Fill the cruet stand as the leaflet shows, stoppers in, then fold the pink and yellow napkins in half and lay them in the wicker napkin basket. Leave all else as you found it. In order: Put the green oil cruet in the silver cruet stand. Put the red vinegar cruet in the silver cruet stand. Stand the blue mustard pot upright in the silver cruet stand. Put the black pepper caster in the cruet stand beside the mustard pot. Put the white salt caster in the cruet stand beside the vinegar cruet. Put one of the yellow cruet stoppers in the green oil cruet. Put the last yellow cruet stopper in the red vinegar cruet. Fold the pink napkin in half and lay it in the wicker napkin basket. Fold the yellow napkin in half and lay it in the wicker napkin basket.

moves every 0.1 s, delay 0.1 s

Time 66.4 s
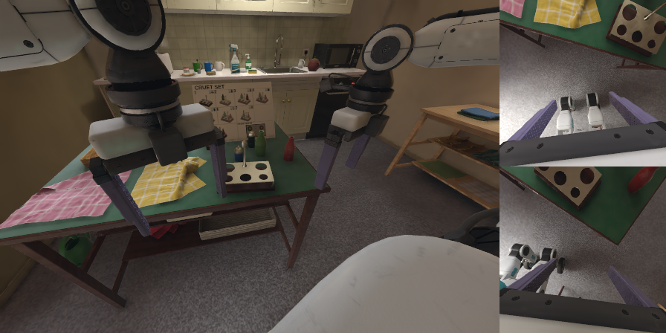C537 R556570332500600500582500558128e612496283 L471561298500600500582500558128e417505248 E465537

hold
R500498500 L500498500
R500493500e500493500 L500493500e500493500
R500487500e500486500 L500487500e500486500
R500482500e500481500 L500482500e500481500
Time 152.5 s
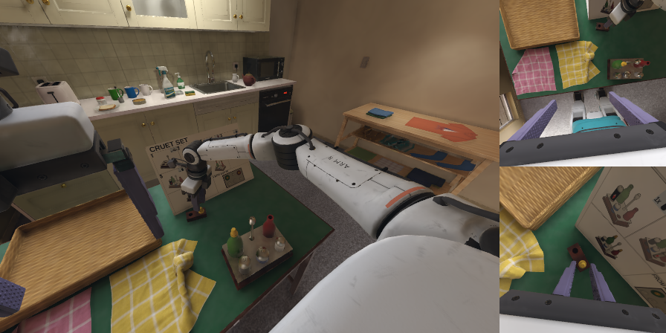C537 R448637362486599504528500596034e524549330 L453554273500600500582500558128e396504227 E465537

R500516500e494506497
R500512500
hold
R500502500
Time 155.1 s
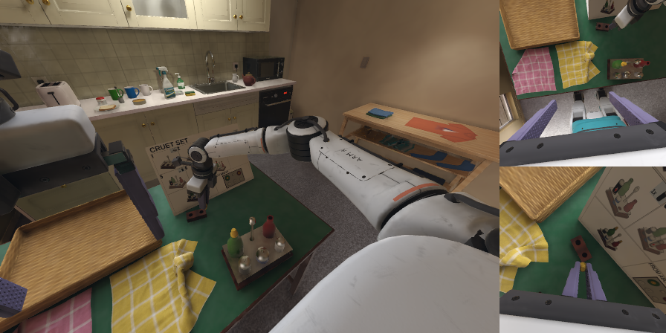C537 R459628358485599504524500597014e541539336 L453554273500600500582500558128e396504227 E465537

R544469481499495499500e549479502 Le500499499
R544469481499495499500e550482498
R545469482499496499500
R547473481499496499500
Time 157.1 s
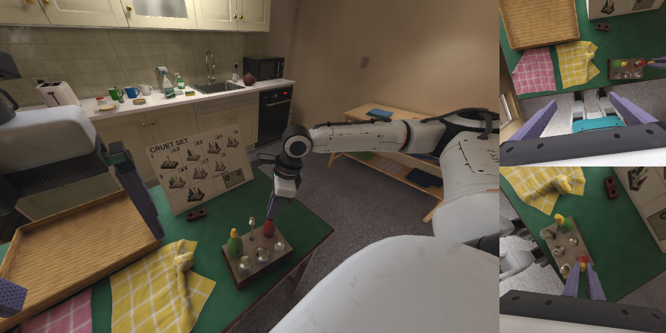C537 R517613335485599501509501600014e600536320 L453554273500600500582500558128e396504227 E465537

R500509500
R500509500
R500507500
hold
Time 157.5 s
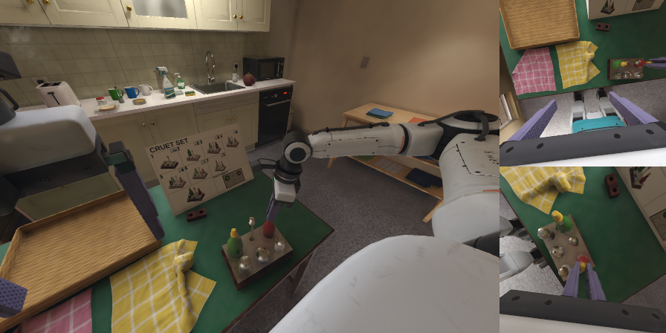C537 R517617335485599501509501600014e600536320 L453554273500600500582500558128e396504227 E465537

R500501500
hold
hold
R500501500500500500511
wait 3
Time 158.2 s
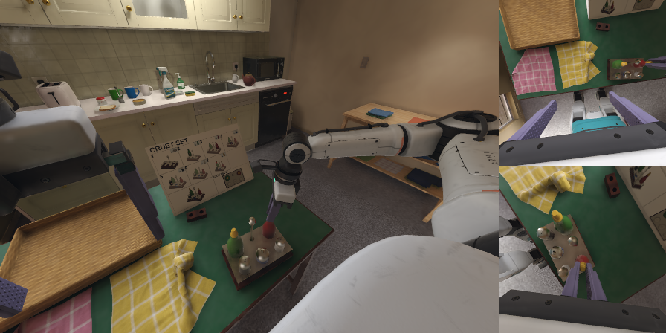C537 R517617335485599501509500600025e600536320 L453554273500600500582500558128e396504227 E465537

hold
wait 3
E507501
E526503
E556507
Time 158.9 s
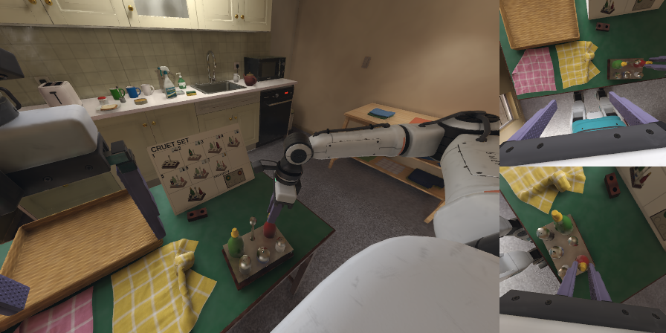C537 R521617334485599501512501599025e603536316 L455554274500600500583500555128e396504231 E467537

E589510
E617514
E638516
E649517
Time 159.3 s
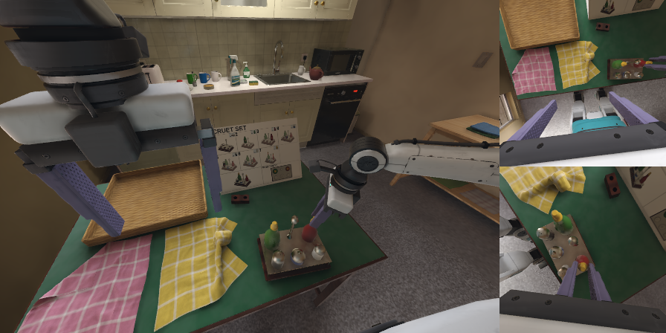C541 R565616315487599508555500584025e631535263 L479553290500600500599500513128e408503277 E492540

E649517
E638516
E617514
E588511
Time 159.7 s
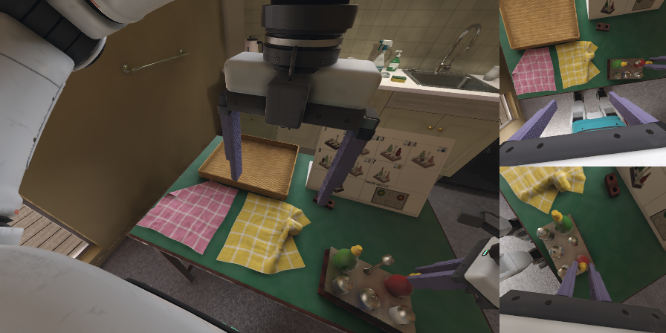C545 R603614262494599514593500537025e627534182 L519551291500600500588500453128e452501322 E528545

E554506
hold
hold
hold
